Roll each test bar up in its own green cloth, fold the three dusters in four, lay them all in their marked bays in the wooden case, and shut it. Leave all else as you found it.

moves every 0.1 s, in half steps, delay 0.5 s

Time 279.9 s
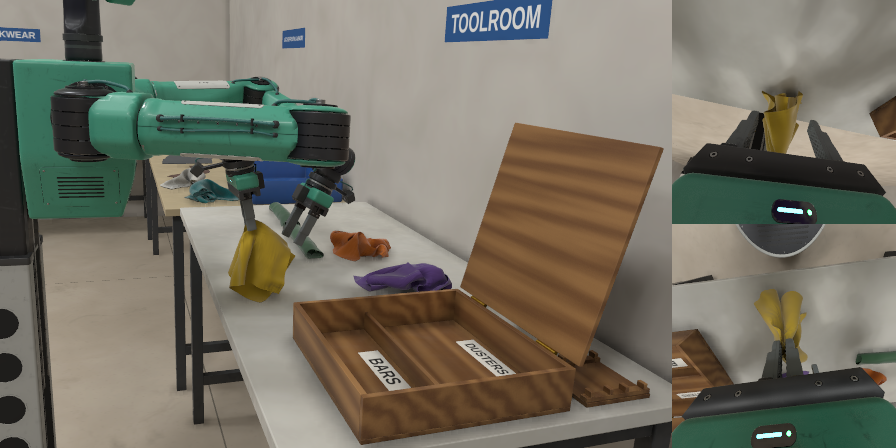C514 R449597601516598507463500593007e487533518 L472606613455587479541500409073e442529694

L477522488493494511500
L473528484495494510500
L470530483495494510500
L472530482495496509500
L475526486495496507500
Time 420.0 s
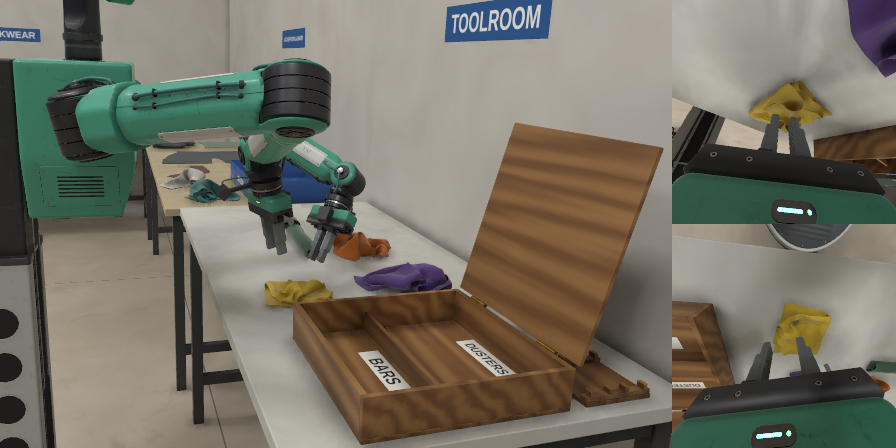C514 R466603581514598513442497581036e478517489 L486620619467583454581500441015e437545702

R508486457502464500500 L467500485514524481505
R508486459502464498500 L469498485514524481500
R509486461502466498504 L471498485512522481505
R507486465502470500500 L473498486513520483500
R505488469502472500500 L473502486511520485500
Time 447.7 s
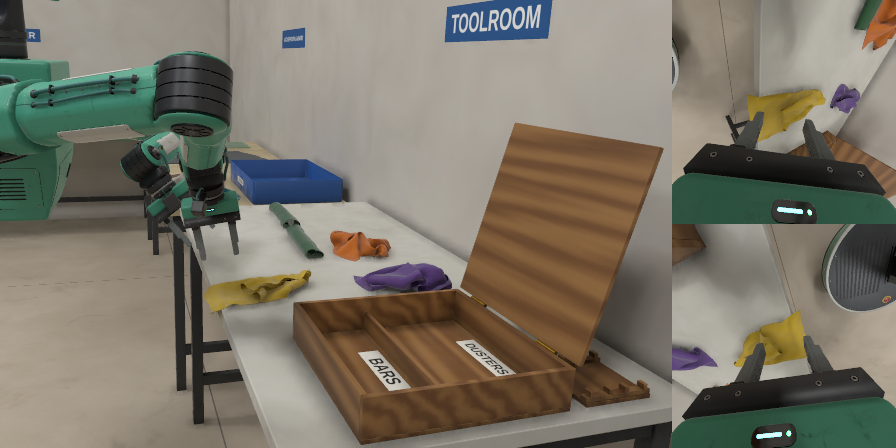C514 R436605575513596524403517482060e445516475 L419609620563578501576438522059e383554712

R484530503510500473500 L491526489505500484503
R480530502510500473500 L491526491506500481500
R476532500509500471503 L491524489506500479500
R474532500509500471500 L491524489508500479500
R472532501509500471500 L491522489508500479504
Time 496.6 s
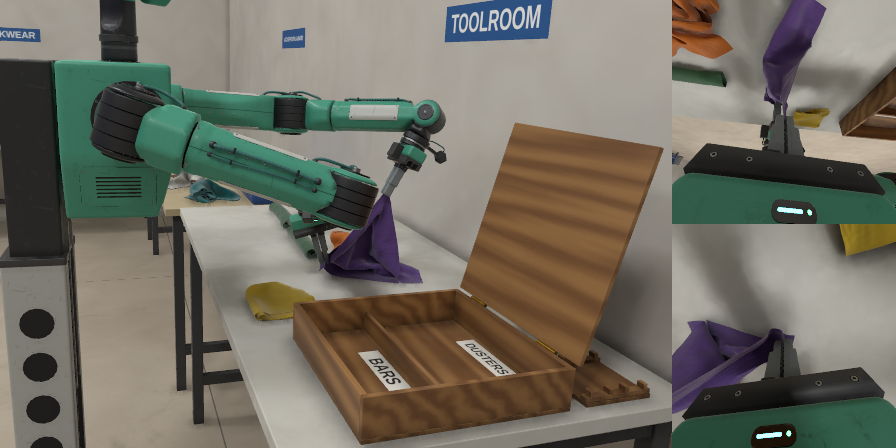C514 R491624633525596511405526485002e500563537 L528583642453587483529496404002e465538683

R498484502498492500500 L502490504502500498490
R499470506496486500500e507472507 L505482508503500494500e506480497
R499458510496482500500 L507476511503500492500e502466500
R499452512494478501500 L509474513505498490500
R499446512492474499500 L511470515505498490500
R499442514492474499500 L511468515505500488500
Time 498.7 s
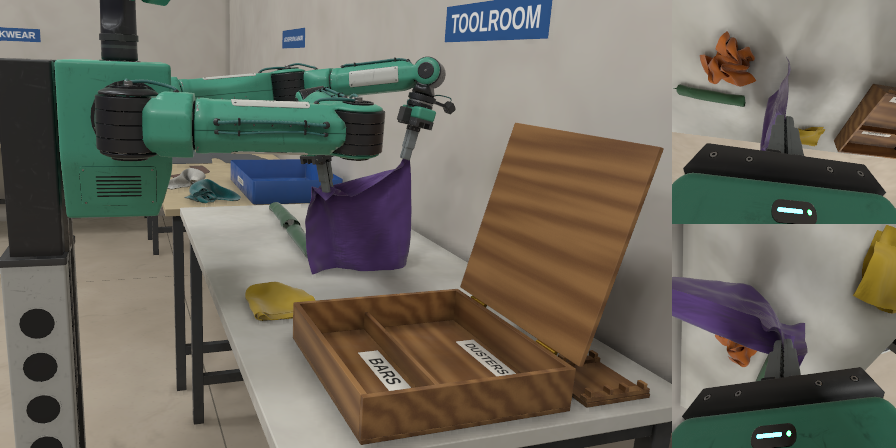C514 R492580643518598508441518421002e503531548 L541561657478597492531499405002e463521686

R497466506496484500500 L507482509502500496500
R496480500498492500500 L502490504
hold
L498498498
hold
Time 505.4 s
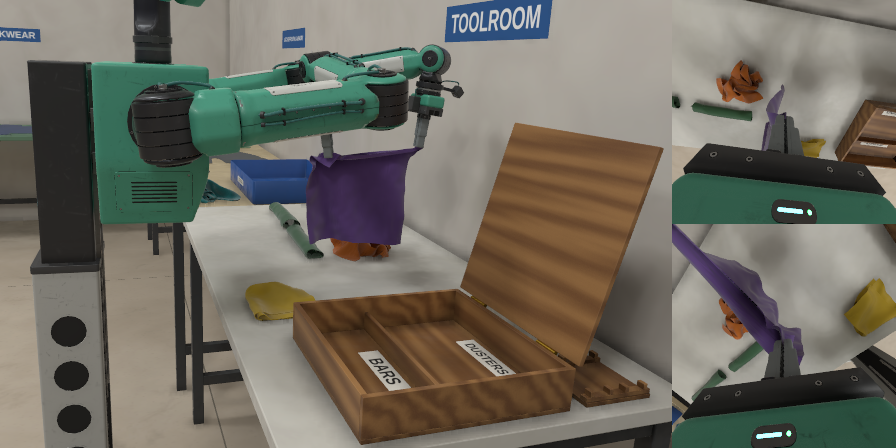C514 R492563651515599505474509404002e515520562 L550557666487599497529500404002e470517700

R501532462510498505500 L513528463510500499500
R502534456510498505500 L512532457512500499500e526506457
R503538447512500505500 L514534451514500501500e533506445
R505542439513500507500 L517536442514500501500e535510437
R506544435513500507500 L518538436514500501500
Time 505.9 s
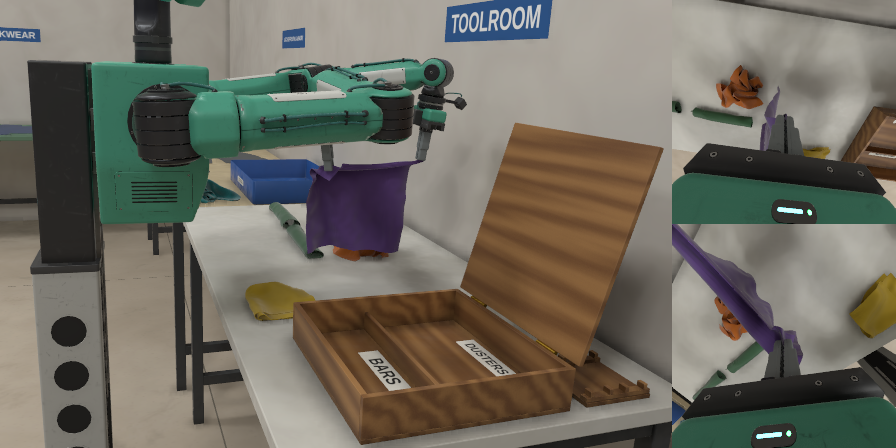C514 R492570648513599510473513405002e518526556 L551564663487599503528507404002e473520697

R508544433510500505500 L518540436514500499500
R506546433509498505500 L516542436510500499500
R506548435506496503500 L517542438508500497500
R506548435 L517544438
R506548435502496502500e491526422 L517546438504500498500
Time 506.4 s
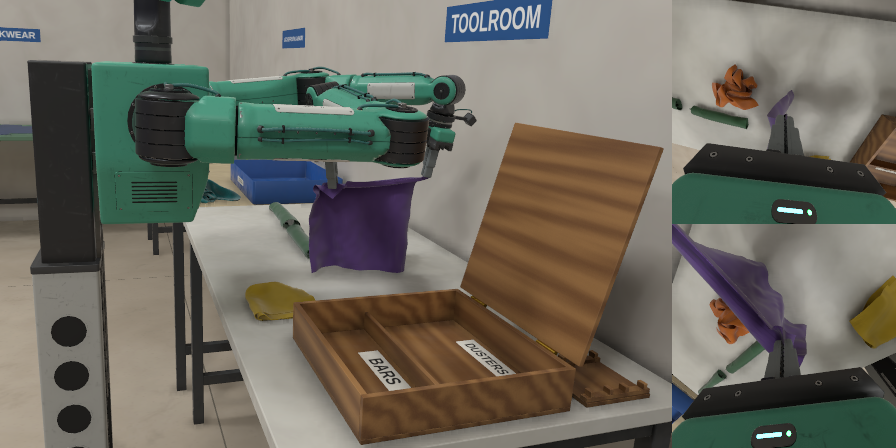C514 R495579636510597521473523406002e523535539 L554573651484598514527518405002e479522686

R506548437e489524423 L517544440
R505546441502496504500e485524427 L517540444504500498500
R503542446500496502500 L515536448
R502538450496494500500 L512534453498500496500
R500536454492492499500 L510532459493500495500
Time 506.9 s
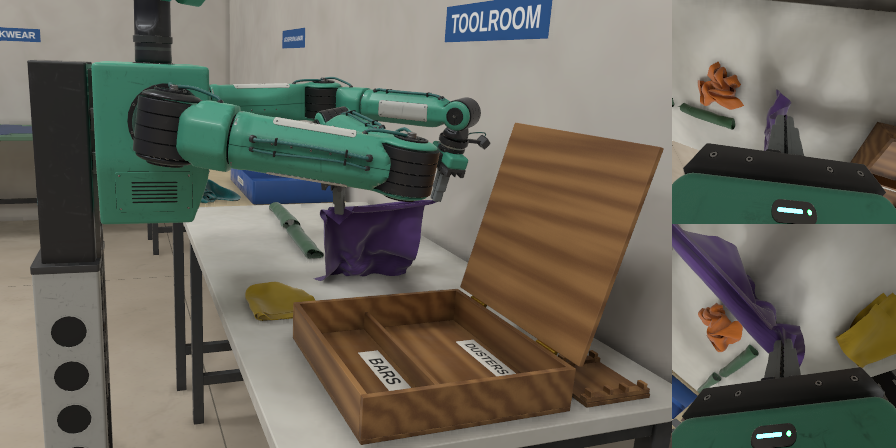C514 R500591619509596528473529408002e524545516 L559585634483596521527526407002e486528669

R500534456488490499500 L513530461491500493500
R500532456488488497500 L513528461489500493500
R500530458488488497500 L511526463489500493500
R497526464488488497500 L509522469490500495500
R496522472488490499500 L508516477491502495500
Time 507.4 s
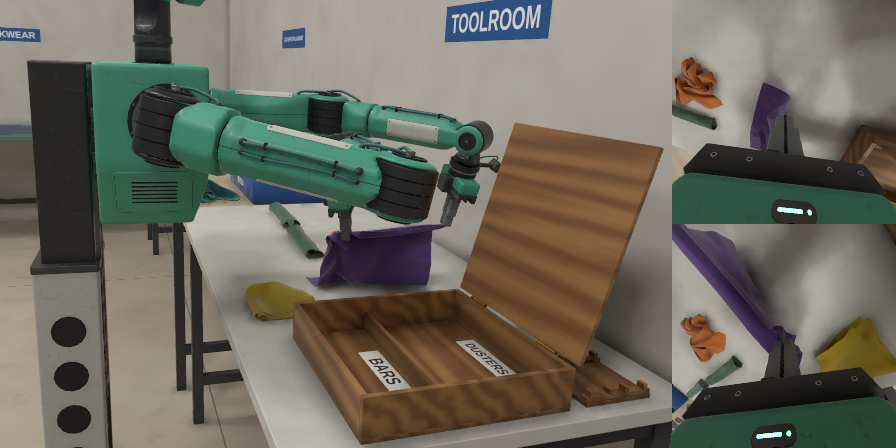C514 R504602605508595529477530408002e520550499 L563596619482596522527527408002e490535651

R494516480490494499500 L505510486493500495500
hold
R490504497498498502500
L500498502
hold
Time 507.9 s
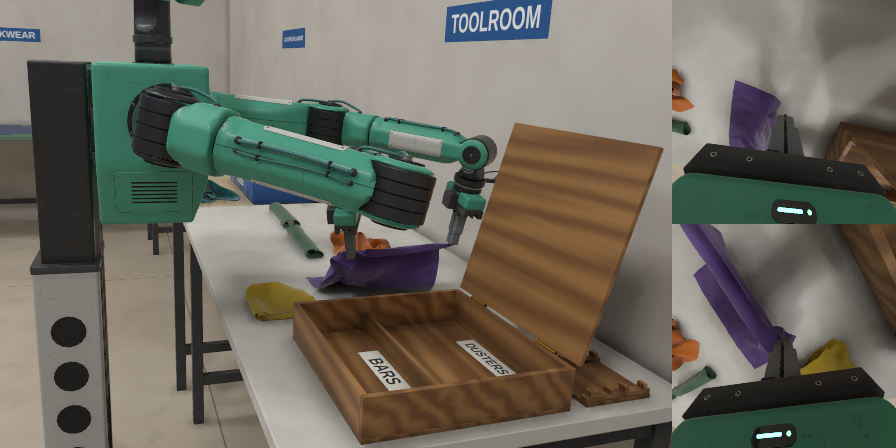C514 R506610594510597521487522403002e518550492 L565604609485598513528517406002e490540643

hold
R486494505492490501500 L495488509493500495500e501490530
R483486514486482497500 L489478513485502491500
R482480524479474494500 L485470517479502490500
R480480528475470492500 L482468518475500490500
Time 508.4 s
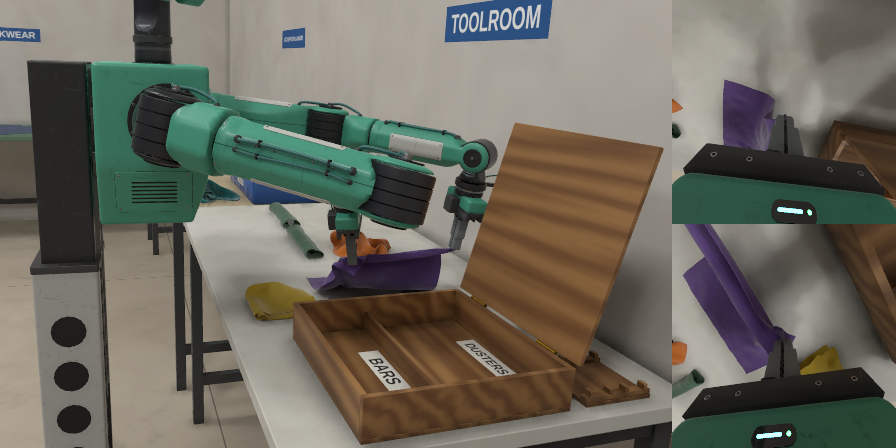C514 R507612592511598517490519402002e518550491 L566606607486598511528514405002e490542641

R482482526475470492500 L481472516475500490500
R484488526477470494500 L482478518477502490500
R482496526479472494500 L482488520481502492500
R482502528483472493500 L484500526483500491500
R481508530486472495500 L485508529485500491500
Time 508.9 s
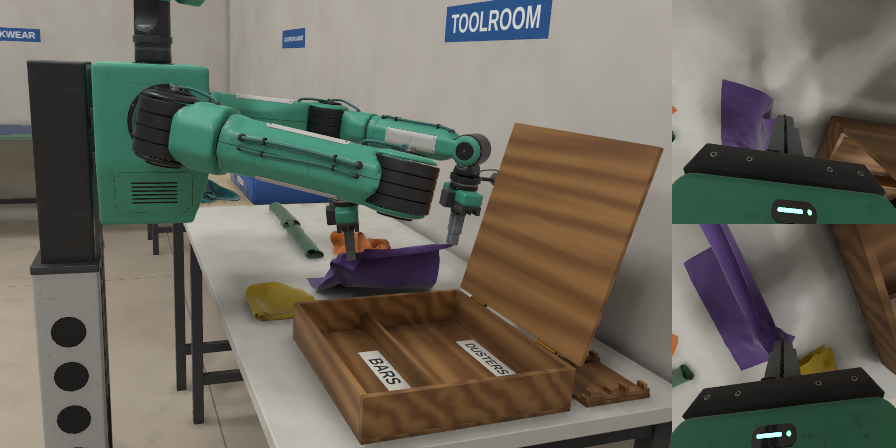C514 R506609594513599510502510401002e521547499 L564603608489599502527505404002e489540654

R481514532486472495500 L483512534485500493500
R481516532486474495500 L483516536488500495500
R481518532486474495500 L485520537487500493500e474522548
R483518530486474495500 L485520535487500493500e474520546
R483518530486474495500 L485522535487500493500
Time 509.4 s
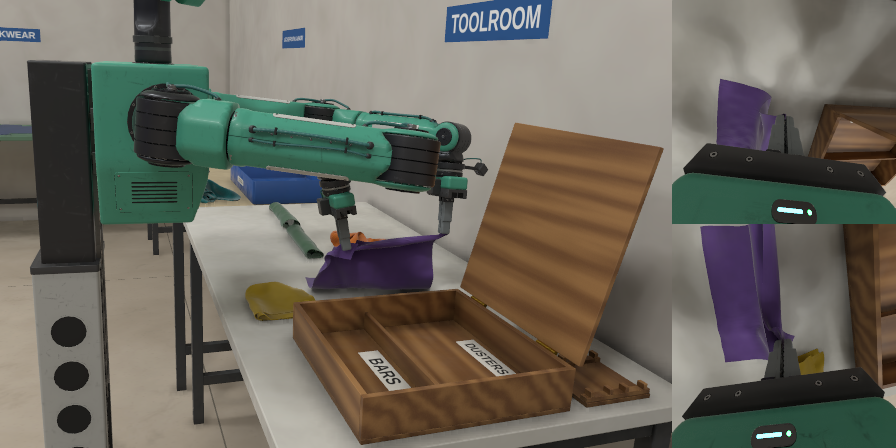C514 R503607601520598496529490405002e524541517 L560599613497599484526485405002e484542674

R482522528484474497500 L487526533487500493500
R484524527482476498500 L489530533487500493500
R486528525482476498500 L487536533488498495500
R486530525482476498500 L487540533487498493500
R486530525482476498500 L489540531487500493500
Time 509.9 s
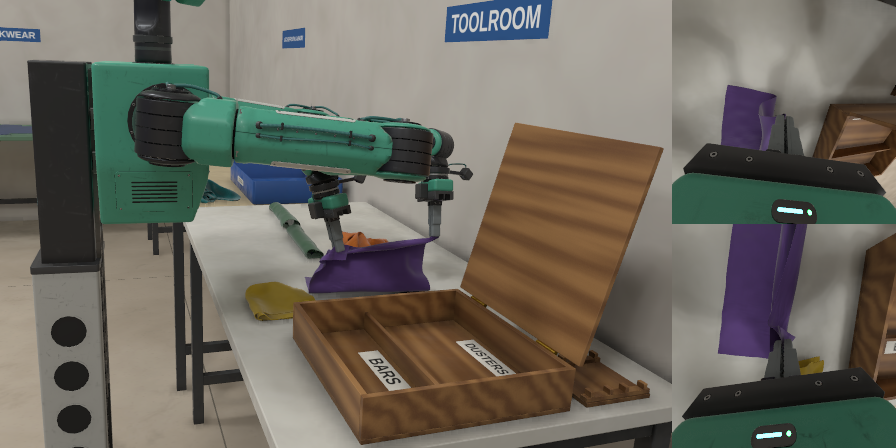C514 R499611610526596488550476417002e523540534 L556604622502596472525473407002e477547689

R488528523484478497500 L491538529488500495500
R489522517488482497500 L492530523490498495500
R491518511490486499500 L493524517491498495500
R492510505
R496504498498498500500 L498502500
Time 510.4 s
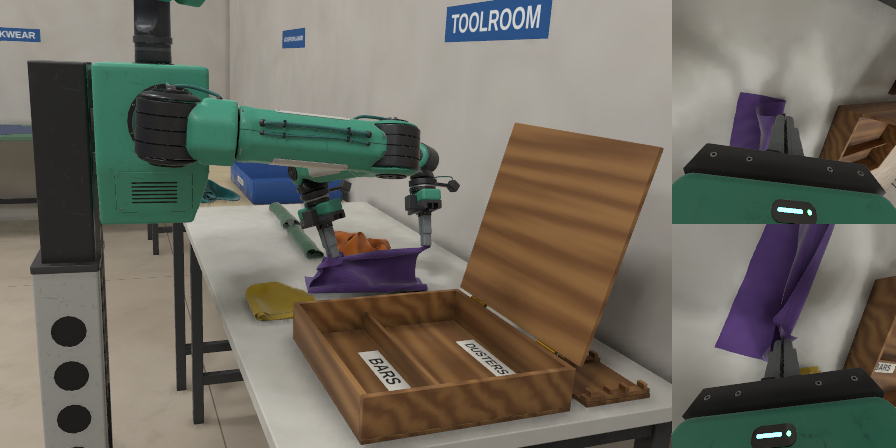C514 R496617617533592480567462435002e520541549 L553613631507592462524461411002e469556699

hold
hold
hold
R495492492502500504500 L499484492506500501500e515482491
R497482484507500507500 L498470482514500503500
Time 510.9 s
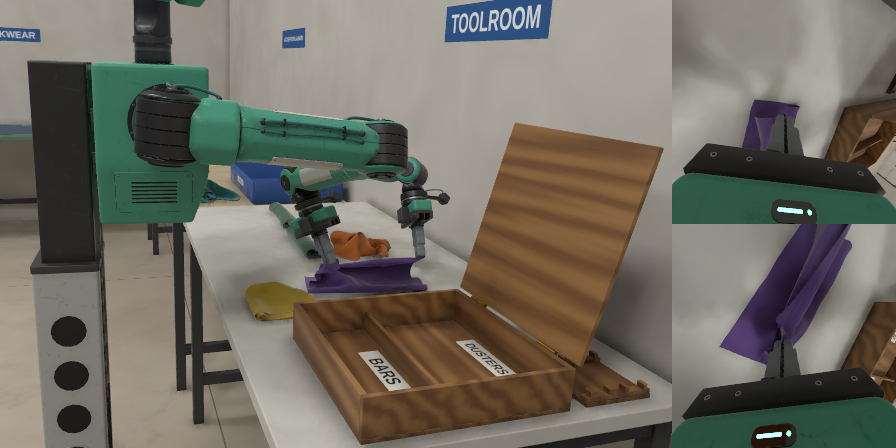C514 R495623622538589475574455451002e517543559 L552621637510588454522453415002e463563704

R500476476509500511500 L499458472520500504500
R500474474507500513500 L499454466522500504500
R500474474507500513500 L499450464522500504500
R498474476509500513500 L497450464522500504500
R500474474509500513500 L499452462520502504500
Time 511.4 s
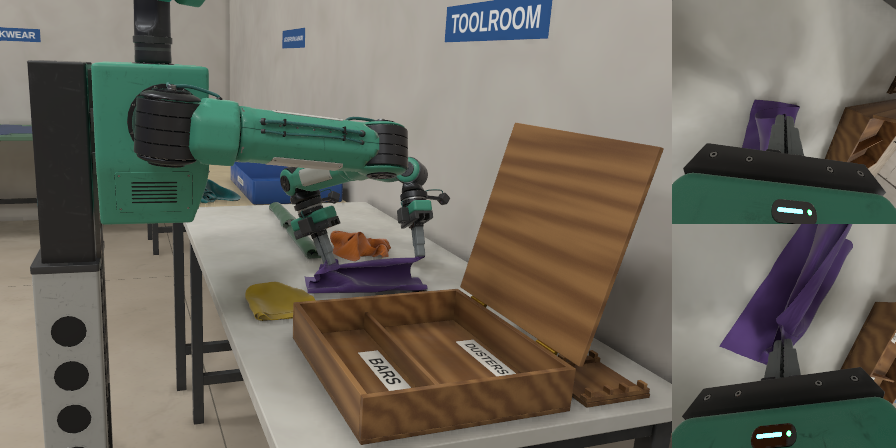C514 R495622622537590475575456451002e517543558 L551620637510589455523454414002e463561704

R499474472507500511500 L500454458520502502500
R499476470507500511500e509486449 L502454454520502502500e539456446
R499476470507500511500 L502454452518504502500e537458442
R501482470505500512500 L502464452516504503500e533470441
R499488470505500510500 L502476452514504503500e529478441
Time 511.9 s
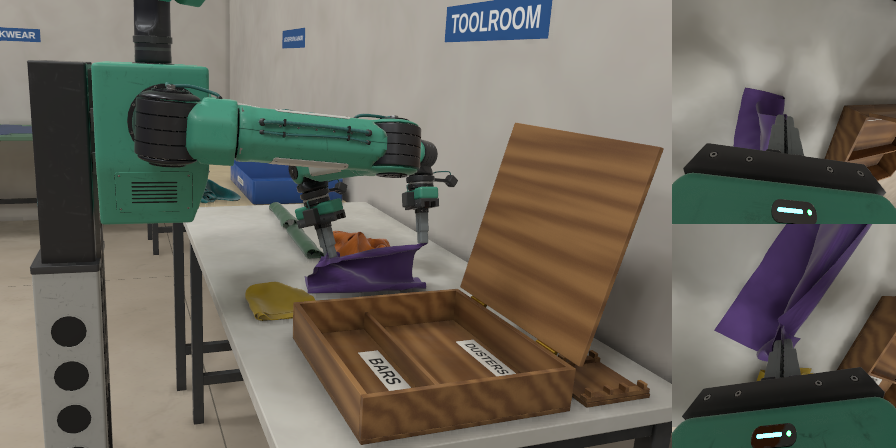C514 R495616616527595483579468448002e521540545 L551609629506596473524473407002e471550697

R499496468505502508500 L502490454512504503500e527484441
R499498468505504508500 L502498454510506501500
R499502466505504508500 L502504454508508499500
R499502468505504506500 L504508453506506499500
R498502472504502504500 L503508462506506499500
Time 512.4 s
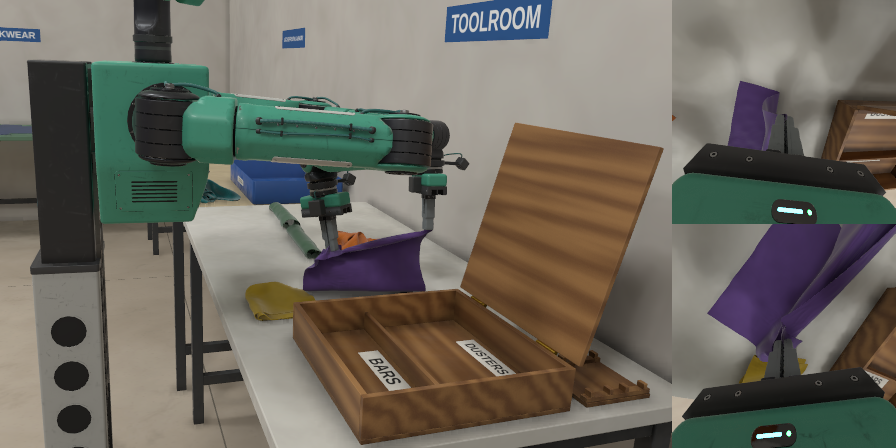C514 R496610608517598489582480446002e524537532 L552598617503599489522489403002e480540684

R496502478502502504500 L501506472504504500500
L499502486502502500500
hold
hold
L498496502
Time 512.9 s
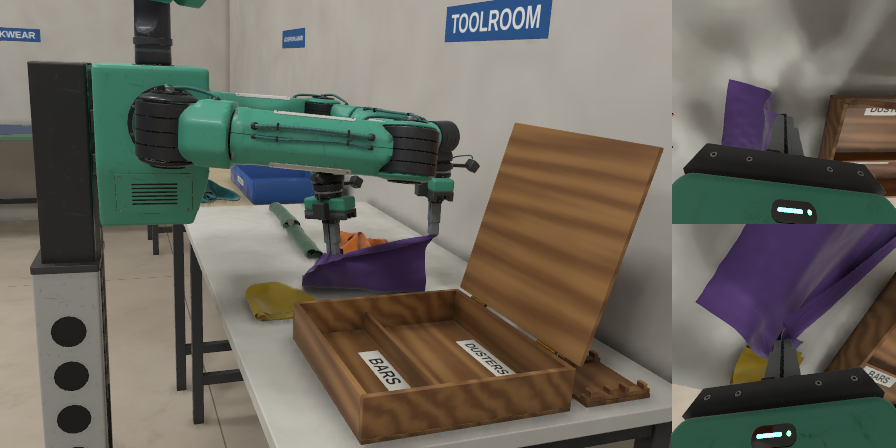C514 R496610600510599493581488443002e524539519 L554598605500600498517498401002e486538671

hold
hold
hold
hold
hold
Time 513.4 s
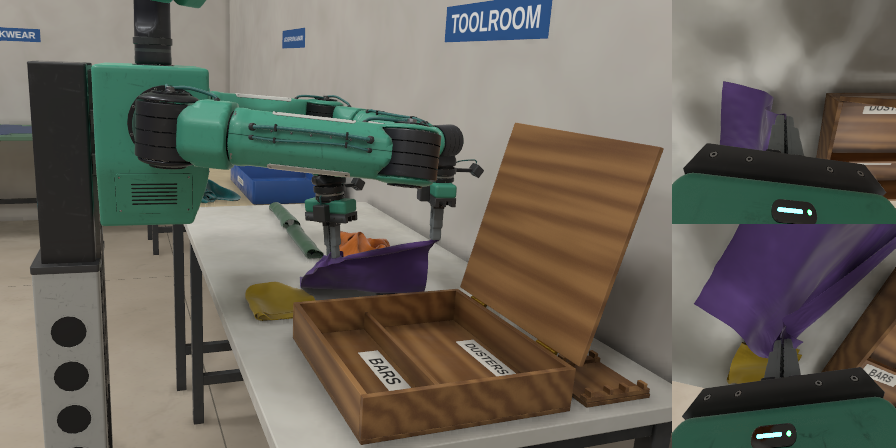C514 R496610597509599494581489442002e524539515 L554599601500600500515500401002e487538666

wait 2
R495502494500502502500 L497510488500504500500
R491508489502504504500 L498522474500508500500
R491510487503504506500 L497526468502508498500
R491508491502504504500 L496520474500508498500
R490504501 L495510494496506498500
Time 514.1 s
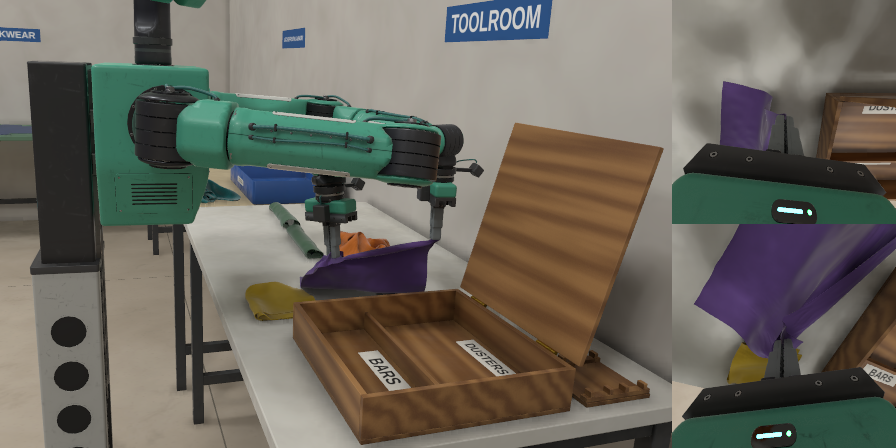C514 R496610597509599494581489442002e524539515 L554599601500600500515500401002e487538666

R489500513498500498500 L493502515492504499500
R486498527496500496500 L491498535492500499500
R485498537496500496500 L490498547492500499500e485502552
R487498539495500494500 L489498551490500499500
R487500539495500494500 L489498551488500497500
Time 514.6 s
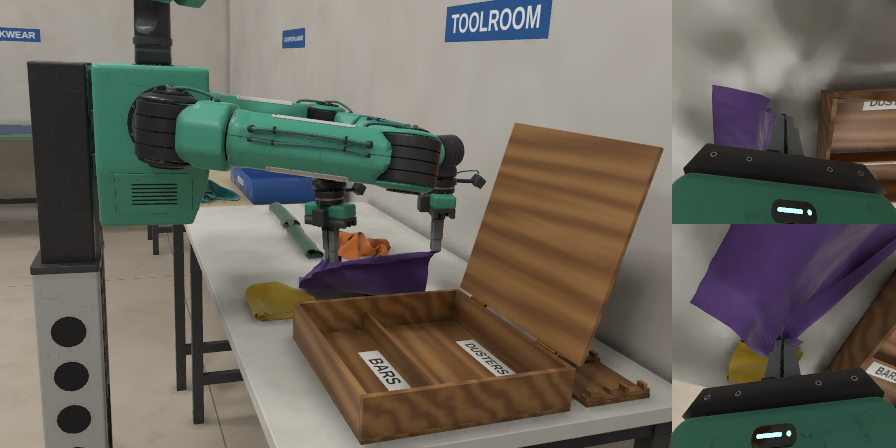C514 R495612594506600496579492439002e524541512 L553604595500600500508500400002e488541662

R487504539495500492500 L491502553486500497500
R489506539493500491500 L493508553484500497500
R489510539493500489500 L493514553482500498500
R489514537491500489500 L493520553480500498500
R489520537491500489500 L492526551480500498500
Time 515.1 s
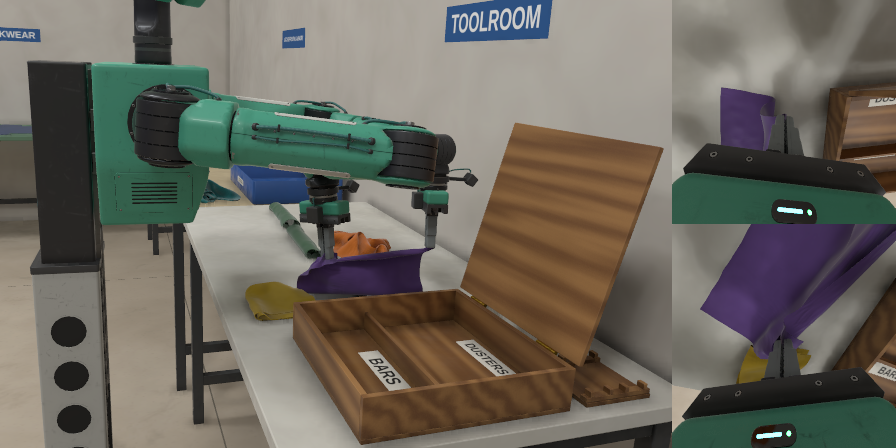C514 R493613602510599492579487440002e524541522 L551605605500600492508492401002e485543673

R489522535491500489500 L494530547482500498500e466534543
R491524533491500489500 L494534543482500498500e467534537
R491526531493500489500 L493538539482500498500e467536533
R490530527493500491500 L493544537482498498500e470540527
R492530523493500491500 L495544533482498498500e472540521
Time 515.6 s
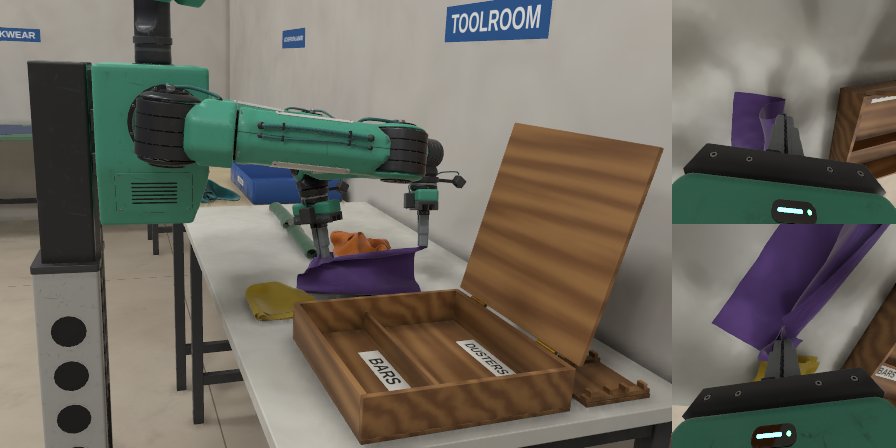C514 R491616612519597485577476441002e523542539 L549609618502597476507476403002e477549689

R494526519495500492500 L496540526484500497500e475536514
R495522514495500494500 L496534520488500497500
R497512508 L497518510
hold
hold
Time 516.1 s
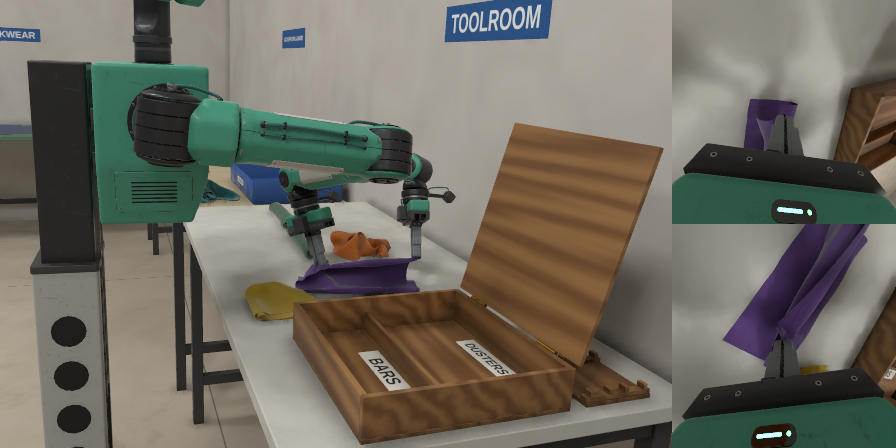C514 R489623620529593478574464443002e518545554 L548620629503592460507460409002e468558699

hold
R495480486504504504500 L497470484510502499500
R494462474509506509500 L491440471520506500500
R493452463511508515500 L490422459528508499500
R492452459512508517500 L490420455530508501500
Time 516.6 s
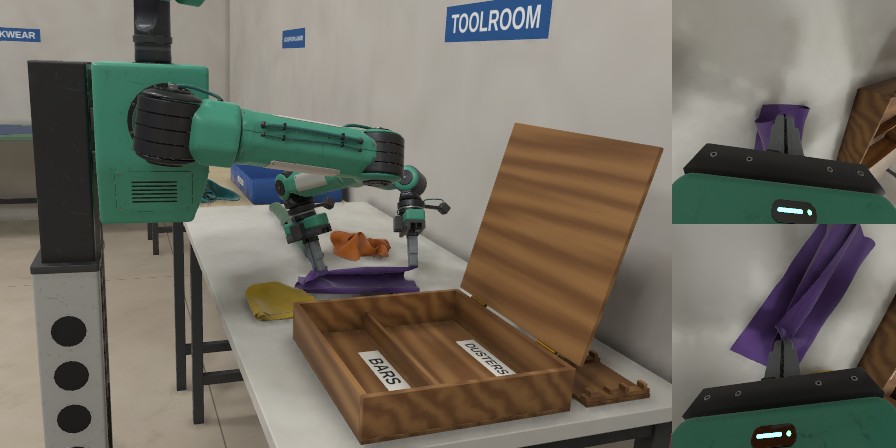C514 R488627623532592475573460444002e515547561 L547626633503589454507454412002e463564702

R495456466511506515500 L494426454528504501500e546434458
R498462472511502513500 L496434456526502500500
R499466472511500513500 L498442456522500500500
R499470472509500513500 L498448452522500500500
R501476470509502511500 L500458450522500500500
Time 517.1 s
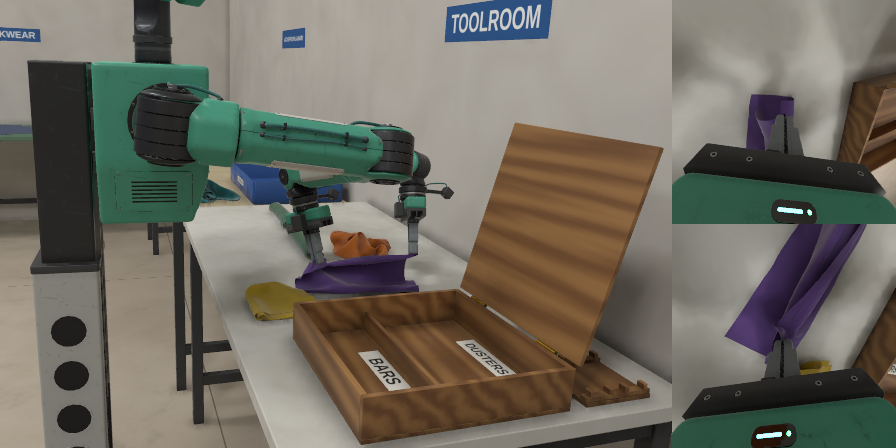C514 R487620618524595480573469439002e519545552 L545614627502594467503467406002e468557700

R501484466509500511500 L499472448524500500500
R498494460511500511500 L499492442528500499500
R496504452509500511500 L500506436530500499500
R495510448509500511500 L500520436532500499500
R496516450509500511500 L500528436534500499500e530492381
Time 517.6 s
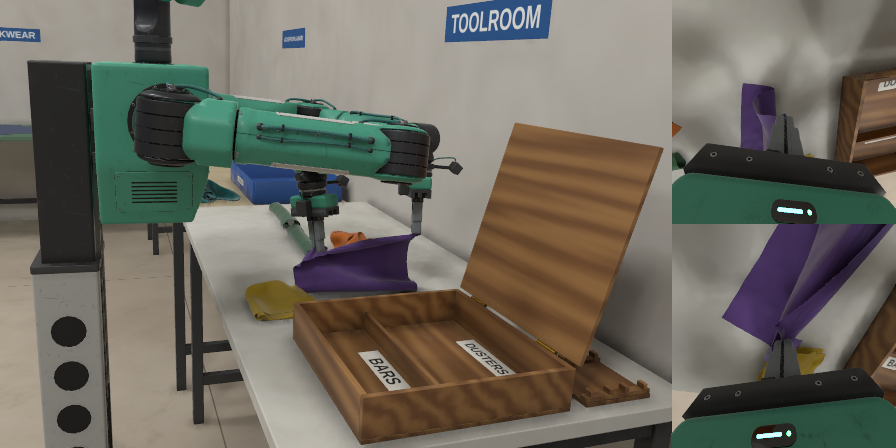C514 R488611610512599490575484435002e523542536 L545599615500599488501488401002e478542689

R496526454511500513500 L498540436534500499500
R496534456513500515500 L499550440534500499500
R497536464513500515500 L499556448530500499500
R498532472509500513500 L500548458522500500500
R497520486505500508500 L498528478512500499500
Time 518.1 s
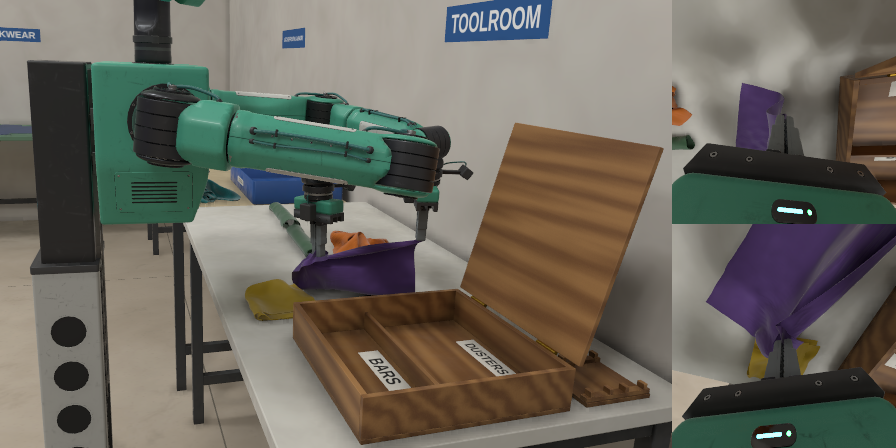C514 R488611598502600499575498434002e524544517 L546600599500599515501515401002e487537666

hold
L496498504
hold
hold
hold
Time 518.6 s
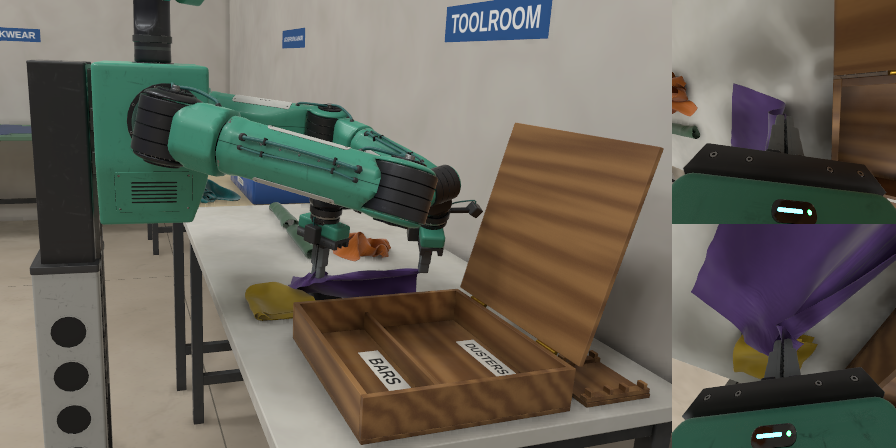C514 R488620588490599509575513435002e520551497 L546613584499592540501540408002e490541636

hold
hold
R493496515496504496500 L495498510494502499500
R488494525491506491500 L492500519486504499500
R485494535487508487500 L488500527478504500500
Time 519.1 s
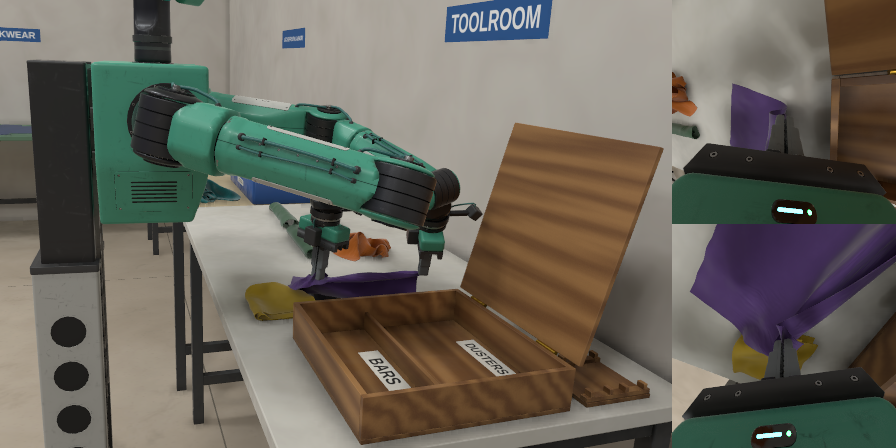C514 R488620588490599509575514435002e519552496 L546613584499591541502541409002e489542634

R483494540487508485500 L487500531474506500500
R483496540484506483500e512488591 L487498533472506501500e494504587
R485500539484502483500e508488594 L487498533470506501500e488508589
R485506539484500483500 L487500539466504501500e481518598
R487508539484500483500 L490506545462502501500e473528603
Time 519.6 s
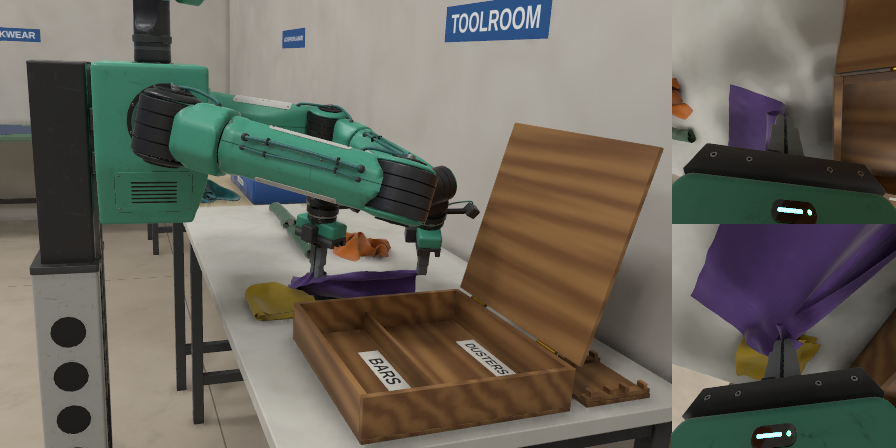C514 R487619591494600505573508432002e521551501 L545614586500594535500535406002e490542639

R488510541484500483500 L491510551462500499500
R490514543485500485500 L491514553462500501500
R492518541485500487500 L495516553464500501500
R493522539487500487500 L496520551466500501500
R495522539489500487500 L498524546470500501500
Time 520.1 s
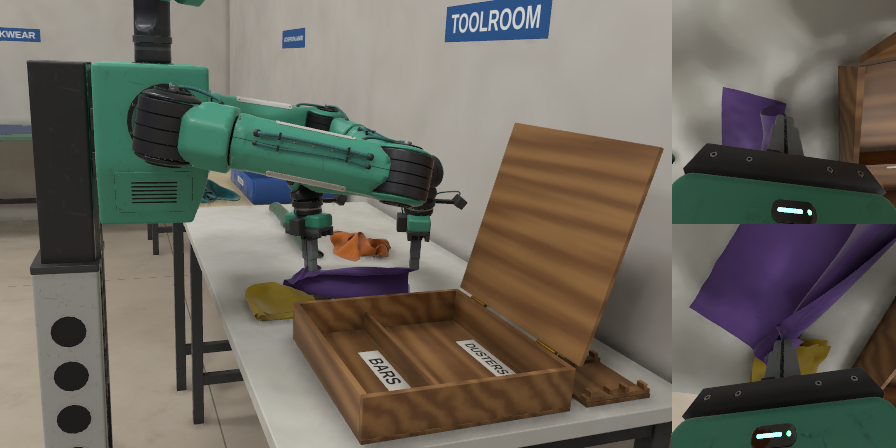C514 R483620602509599491571487430002e523549525 L542615595500600507495507400002e487544663

R495520537489500489500 L500524544472500501500
R497518532491500491500 L502526546476500500500
R498514526493500491500 L502526548478500500500
R497508514495500494500 L502524542480500500500e470528527
L501520532484500499500e478522518
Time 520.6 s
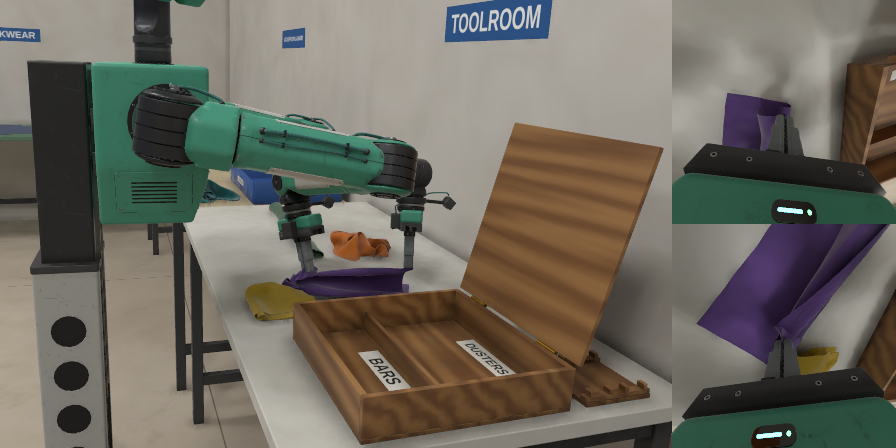C514 R482625613522595478568469433002e520550547 L541620609499597475496475403002e477554687

R498498498 L501510516e489512507
L500502504
hold
hold
R497486490504504504500 L497480484504498500500
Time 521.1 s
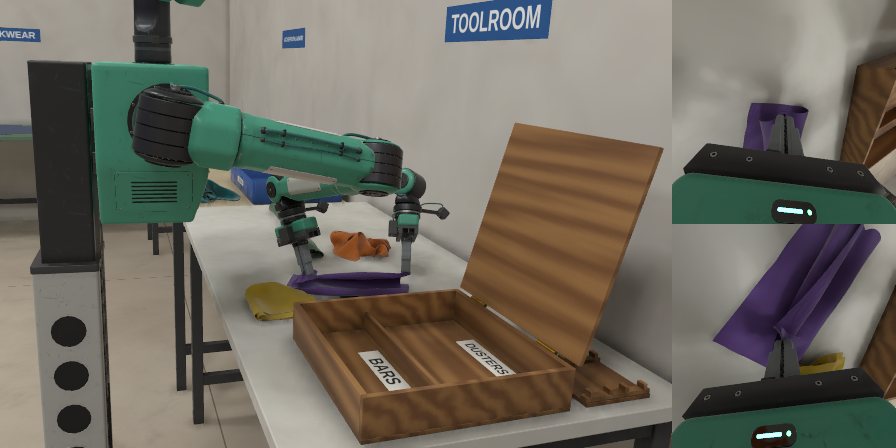C514 R482629620529591472565459436002e515552560 L541627621498589455496455411002e467564698

R496474482507510507500 L493464468510498499500
R496466474509514511500 L492450455514500501500
R495464470511512511500 L489444449516500503500
R497460466515508513500 L489440445518500502500
R496460460517504515500 L485442441520500502500e542450456
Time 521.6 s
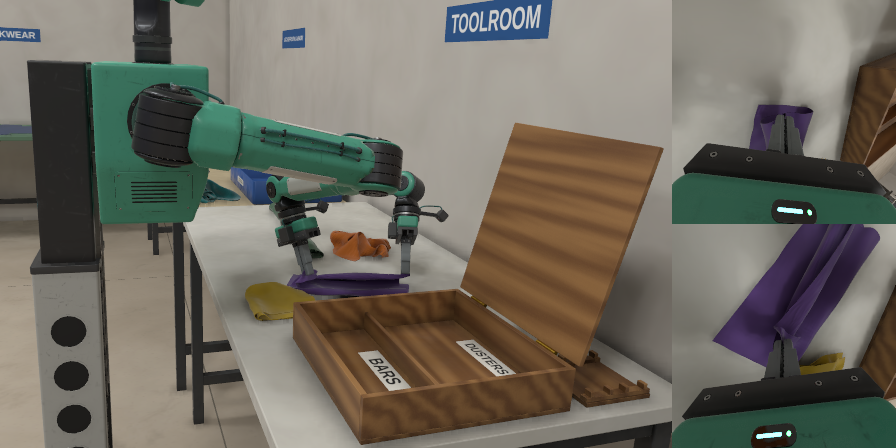C514 R482629619529591472565460436002e514552560 L541628623497589454496454411002e465565699

R496464456517500515500 L484444431526500500500e547442444
R494474454517500515500 L481444421530500497500e550440429
R492490455515500513500 L481452417532500495500
R490504459513500511500 L483466419534500495500
R491512467511500509500 L485496425530500497500
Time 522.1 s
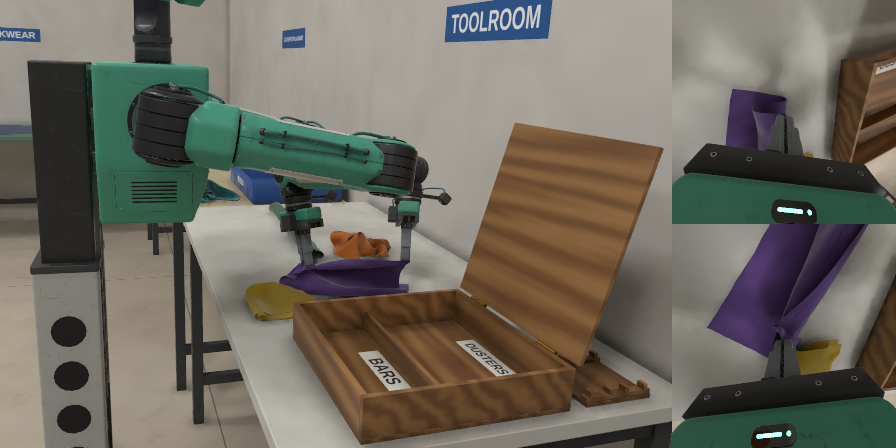C514 R481619612517597480562474426002e519550548 L539615611496594466497466406002e472557694

R494514476509500509500 L490522433526500498500
R495512492502500504500 L493542448524500496500
R497506506496500496500 L495544464518500496500
R496502518491500495500 L497534492498500498500
R496502524491500495500 L502522518476500502500e488528545
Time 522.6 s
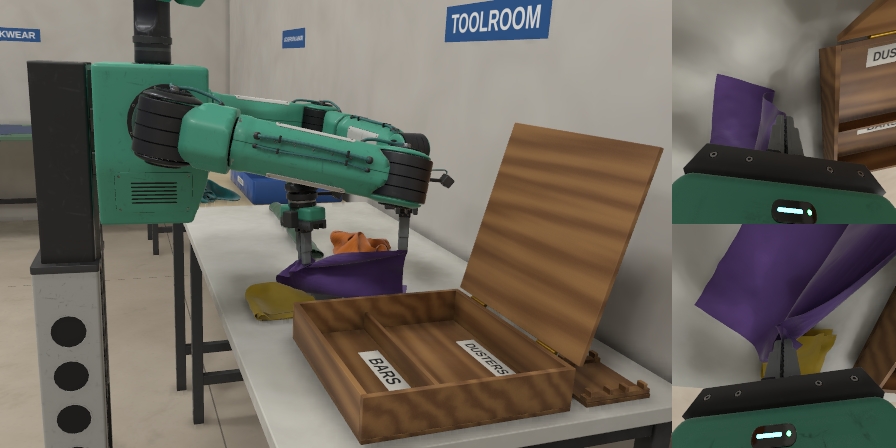C514 R480616601505600494564492424002e523550526 L535603590499600493496493400002e484542675

R497506528491500493500 L506514540462500503500
R499508530491500491500 L508512545462500503500
R499510530491500491500 L506514544466500505500
R499510530489500491500 L506518542472500504500
R499512530489500491500 L504520542476500502500
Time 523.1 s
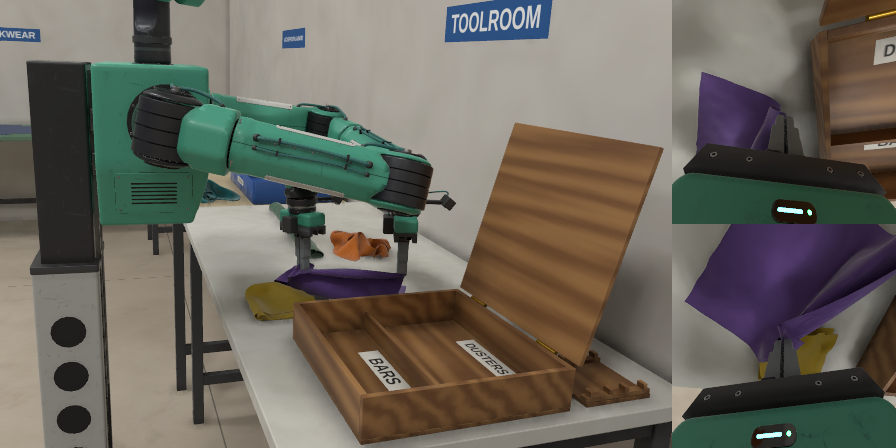C514 R479619601505600493564492424002e523552524 L534613581501600504496504400002e488544658

R501514530489500491500 L506518542478500502500
R501516528489500491500 L505518538476500502500
R500514526489500491500 L503518536476500502500
R498514526489500491500 L503516534480500502500
R498514526489500489500 L503514532486500501500e482518522
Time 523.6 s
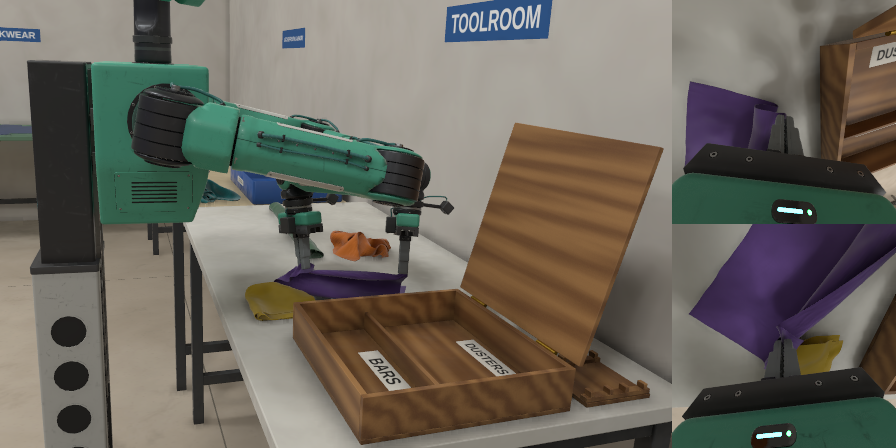C514 R480621609513598484563479425002e521552538 L536618592496596474497474404002e481554678

R498512522491500491500 L505514532492498501500
R500510518491500493500 L505514532
L504512528
L504510522
L503506512
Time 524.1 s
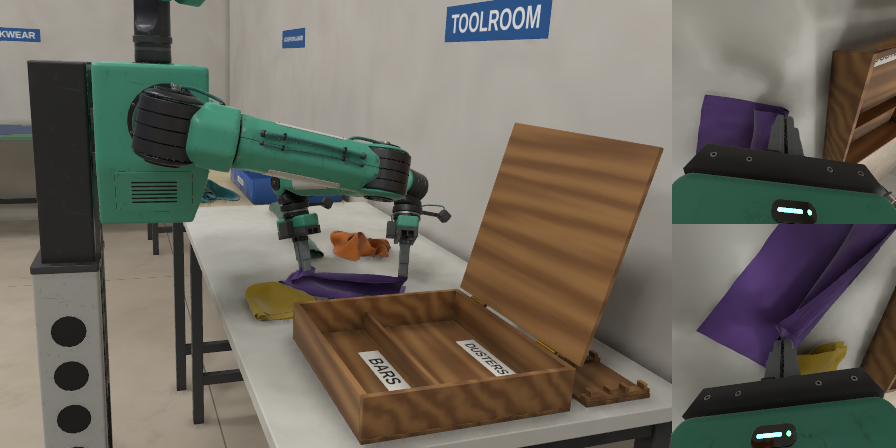C514 R480626616521594474561466428002e517553553 L537623603494589456498455411002e473563689

R498498498
hold
hold
hold
R495502509500508498500 L499502510500504502500
